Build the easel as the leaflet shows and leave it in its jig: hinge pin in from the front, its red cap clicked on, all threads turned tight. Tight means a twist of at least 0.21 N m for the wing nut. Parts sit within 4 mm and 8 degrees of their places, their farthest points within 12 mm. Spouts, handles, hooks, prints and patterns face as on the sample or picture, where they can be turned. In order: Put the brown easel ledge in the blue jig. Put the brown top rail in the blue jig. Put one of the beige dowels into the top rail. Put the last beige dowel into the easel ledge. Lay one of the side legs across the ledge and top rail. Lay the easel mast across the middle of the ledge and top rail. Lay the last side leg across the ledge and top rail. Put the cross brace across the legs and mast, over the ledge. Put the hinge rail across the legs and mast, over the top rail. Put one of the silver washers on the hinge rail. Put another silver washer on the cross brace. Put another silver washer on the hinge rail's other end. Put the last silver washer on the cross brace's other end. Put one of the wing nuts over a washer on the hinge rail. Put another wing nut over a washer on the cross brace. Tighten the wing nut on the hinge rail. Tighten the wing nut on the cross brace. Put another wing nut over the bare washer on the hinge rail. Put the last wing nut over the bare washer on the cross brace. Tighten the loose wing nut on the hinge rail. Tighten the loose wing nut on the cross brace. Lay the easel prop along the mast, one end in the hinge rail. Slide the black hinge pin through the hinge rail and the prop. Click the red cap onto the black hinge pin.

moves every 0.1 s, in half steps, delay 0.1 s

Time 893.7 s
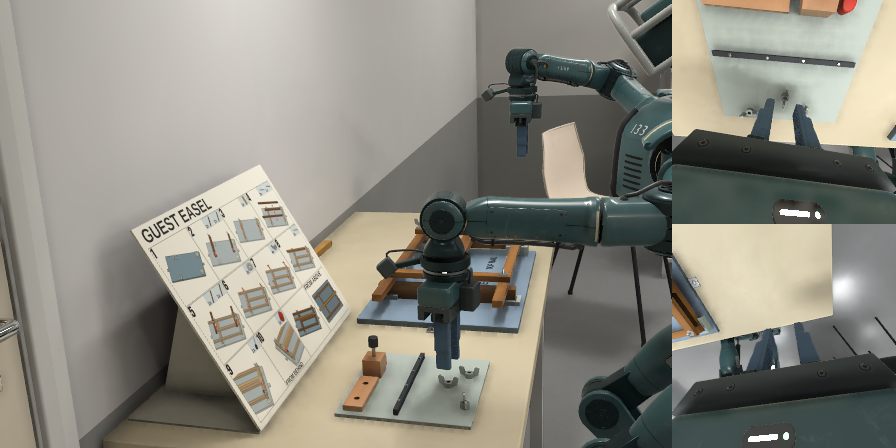C514 R609588726500600500531500595030e674550758 L535623516500600500544500590027e608571505

L500530500500502500500
L500534500
L500530500
L500522500
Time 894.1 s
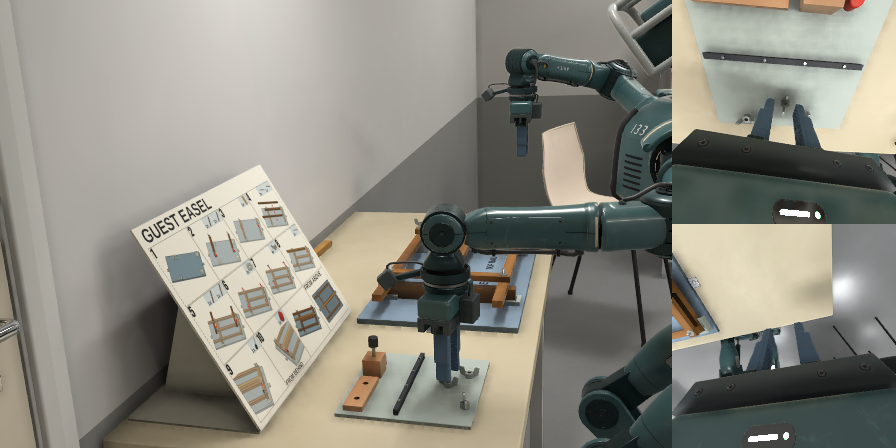C514 R609588726500600500531500595030e674550758 L535629516500600500544500590027e608572505

L500512500
hold
hold
L500500500500500500473
